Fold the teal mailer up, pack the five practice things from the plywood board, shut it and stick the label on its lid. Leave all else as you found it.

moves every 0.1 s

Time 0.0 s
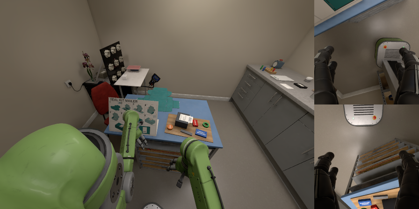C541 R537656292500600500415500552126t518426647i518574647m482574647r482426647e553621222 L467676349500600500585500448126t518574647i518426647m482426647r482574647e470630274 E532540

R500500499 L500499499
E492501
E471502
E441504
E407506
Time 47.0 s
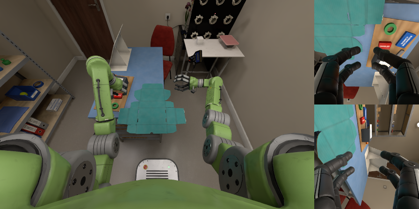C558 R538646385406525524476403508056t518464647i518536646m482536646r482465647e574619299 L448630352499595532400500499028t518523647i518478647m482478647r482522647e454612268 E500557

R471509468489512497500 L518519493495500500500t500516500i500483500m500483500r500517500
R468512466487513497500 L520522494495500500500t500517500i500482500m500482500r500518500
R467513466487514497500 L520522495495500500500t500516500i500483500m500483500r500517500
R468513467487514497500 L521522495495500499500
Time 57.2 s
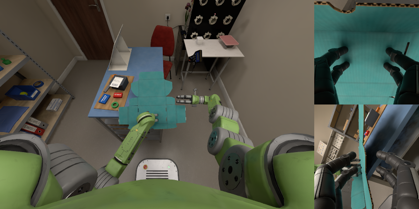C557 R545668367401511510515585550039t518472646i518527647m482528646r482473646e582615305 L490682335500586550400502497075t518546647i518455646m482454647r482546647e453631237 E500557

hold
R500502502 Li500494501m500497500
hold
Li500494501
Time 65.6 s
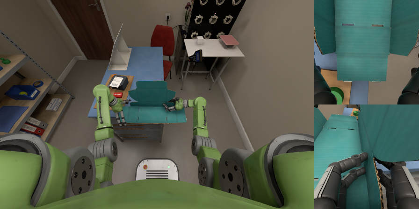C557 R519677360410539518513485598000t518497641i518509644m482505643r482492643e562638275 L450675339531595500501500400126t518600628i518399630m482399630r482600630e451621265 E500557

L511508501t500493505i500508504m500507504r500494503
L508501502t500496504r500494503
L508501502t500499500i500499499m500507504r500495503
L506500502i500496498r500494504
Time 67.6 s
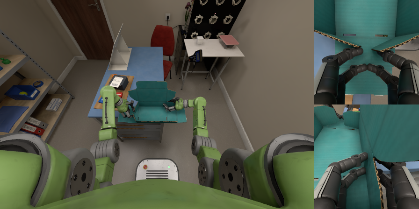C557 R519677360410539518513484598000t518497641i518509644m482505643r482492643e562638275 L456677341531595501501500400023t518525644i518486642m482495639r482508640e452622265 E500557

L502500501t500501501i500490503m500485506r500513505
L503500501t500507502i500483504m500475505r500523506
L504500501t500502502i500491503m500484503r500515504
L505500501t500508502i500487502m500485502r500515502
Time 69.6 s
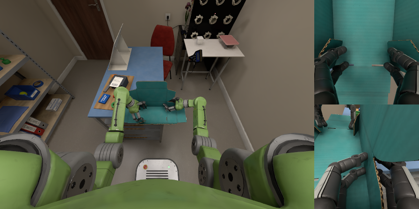C557 R519677360410539518513484598000t518497641i518509644m482505643r482492643e562638275 L475677339531595501501500400084t518550646i518451647m482452647r482548647e456624262 E500557

Lt500514499i500484499m500489500r500511500
Lt500519498i500480498m500487499r500514499
Lt500516498i500483498r500510500
Lt500511498i500489498
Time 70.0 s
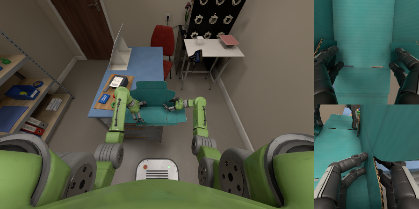C557 R519677360410539518513485598000t518497641i518509644m482505643r482492643e562638275 L475677339531595501501500400115t518566645i518435646m482440647r482560647e457624262 E500557

Lm500498500
L501500501t500504499i500495498
Lt500502500i500496498r500501499
Lt500500501i500497498
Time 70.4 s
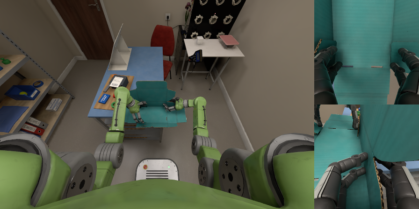C557 R519677360410539518513485598000t518497641i518509644m482505643r482492643e562638275 L476677339531595501501500400121t518570645i518433646m482438646r482562647e457624262 E500557

Lt500491503i500505502m500507502r500494501
Lt500482503i500517503m500517502r500484502
Lt500476502i500527503m500526501r500474502
Lt500481501i500526502m500524500r500476501
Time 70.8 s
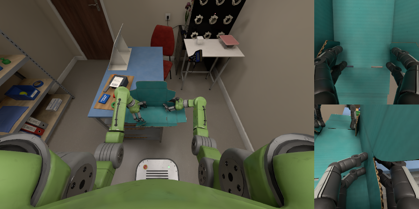C557 R519677360410539518513485598000t518497641i518509644m482505643r482492643e562638275 L476677339531595501501500400089t518553648i518448649m482453648r482548648e457624262 E500557

L500501500t500493500i500513499m500508500r500491500
Lt500493499i500508498m500505499r500494498
L499498500t500499499i500500498m500497499r500502499
L499492499t500502499i500495499m500494499r500506499
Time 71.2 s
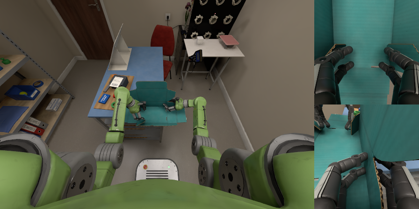C557 R519677360410539518513484598000t518497641i518509644m482505643r482492643e562638275 L475676339531595501501500400061t518542647i518464648m482464648r482535647e457623262 E500557

L502479497t500506500i500491500m500491500r500510500
L505468494t500506500i500490500m500491500r500509500
L507467487t500505500i500492500m500493500r500507500
Re500500499 L507475478i500494499m500494499r500505499e501494483
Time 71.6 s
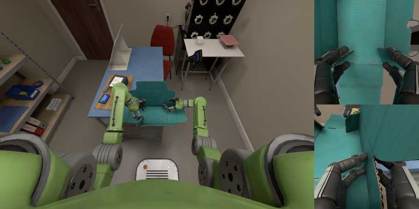C557 R519677360410539518513484598000t518497641i518509644m482505643r482492643e562638275 L477665336531595502502501400077t518548647i518454648m482455647r482546647e457619260 E500557

L507488468t500504499i500494499m500494499r500506499e500502473
L506498463t500504499i500494499m500494499r500507499e500505467
Re500502499 L505510467t500503500e499507469
L504517478r500503500
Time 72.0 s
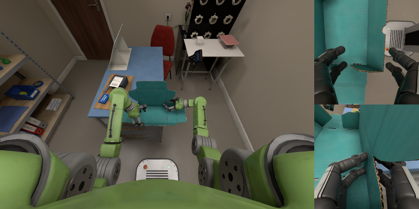C557 R519677360410539518513484598000t518497641i518509644m482505643r482492643e562637275 L479663323531595502502501400088t518552646i518448646m482448646r482552646e457620248 E500557

L503521492m500499500
L501519504
L500511514
L500501521
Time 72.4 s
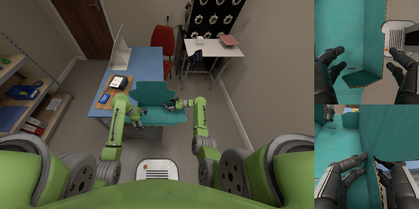C557 R519677360410539518513484598000t518497641i518509644m482505643r482492643e562637275 L480670323531595501501500400090t518553647i518447646m482447646r482553647e457623247 E500557

L501491523
L501484522
L500476518r500499500
L500470513500501500500t500496500i500503500m500504500
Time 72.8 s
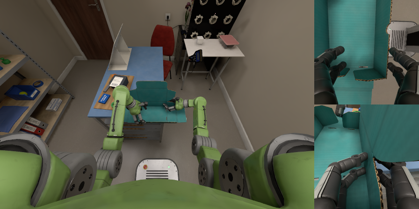C557 R519677360410539518513484598000t518497641i518509644m482505643r482492643e562637275 L480664331531595500501500400090t518553647i518447646m482447646r482554647e457620256 E500557

L498478508501507502500t500491500i500509500m500509500r500499500
L497491505501514504500t500489500i500513500m500513500
L497499504501518504500t500491500i500513500m500513500r500501500
L497499504502519504500t500495500i500512500m500512500
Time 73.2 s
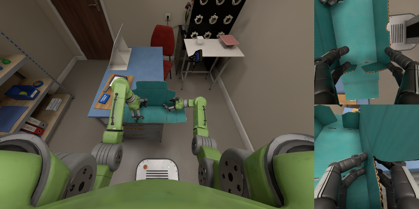C557 R519677360410539518513484598000t518497641i518509644m482505643r482492643e562637275 L478658334527596497485501401068t518542647i518459646m482459646r482553647e458616261 E500557

L496499504502519504500t500496500i500512500m500512500
L496499504502518504500t500496500i500512500m500512500
L497500504501518505500t500492500i500510500m500506500
L497500504501518505500t500488500i500505500m500505500
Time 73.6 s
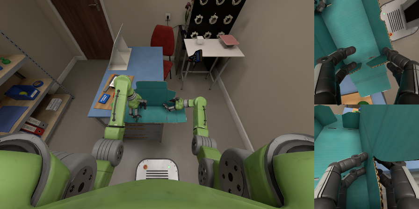C557 R519677360410539518513484598000t518497641i518509644m482505643r482492643e562637275 L477658335520598493460502409049t518537647i518472646m482472646r482554647e458615265 E500557

L497499504502518504500t500488500i500503500m500503500
L496499504502518504500t500488496i500519494m500520494r500477499
L496499503502518505500t500498500i500501500m500501500r500498500
L497499504502518505500t500500501m500498501r500496500
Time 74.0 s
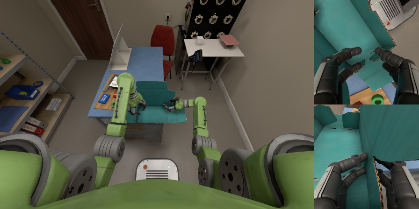C557 R519677360410539518513484598000t518497641i518509644m482505643r482492643e562637275 L475658336512599491437501422023t518523645i518484644m482483644r482542647e459615268 E500557

L497499504501519504500t500502502r500498500
L496499504501519504500r500489500e502496503
Re500502499 L496500503502518504500r500488500e502495501
L497500503502518504500r500488500
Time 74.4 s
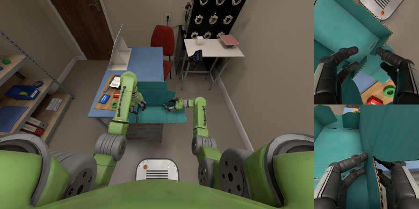C557 R519678360410539518513484598000t518497641i518509644m482505643r482492643e562638275 L473658337504600491419498441034t518525647i518475646m482476647r482538647e460614269 E500557

L497500503502518504500r500488500
L497499504502518505500t500489497i500515496m500515496r500486497
L496499504502518505500t500500499i500500501m500499500r500494500e502500500
L496499503501518504500t500502500e502498499
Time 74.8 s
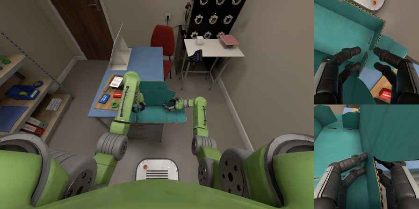C557 R519677360410539518513484598000t518497641i518509644m482505643r482492643e562638275 L471657339496600494407494464021t518519645i518483645m482483645r482524645e461615270 E500557

L496499503501518504500i500492502m500492502e502499498
L497500503502518504500i500496500e502502497
L497499503502518505500m500499500
L497499503502517504500e501503496
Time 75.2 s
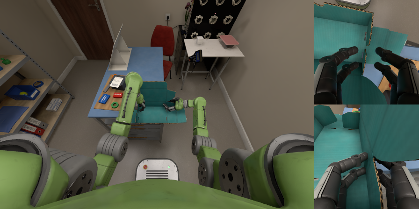C557 R519678360410539518513484598000t518497641i518509644m482505643r482492643e562638275 L469657340489599498401488489034t518525646i518475647m482475647r482525647e462616269 E500557

L498499502501511503500
hold
L500501500500501500500
hold
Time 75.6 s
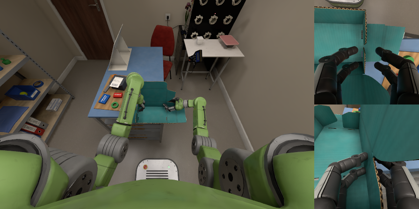C557 R519678360410539518513484598000t518497641i518509644m482505643r482492643e562638275 L469657340486599500401486499034t518525646i518475646m482475646r482525647e462616268 E500557

hold
Rt500517490i500465476m500470479r500534478 L501515502e500504498
Rt500511494i500472483m500477485r500527485e500501499 L501530502e500511497
Rt500507496i500477487m500482489r500522489 L500539502
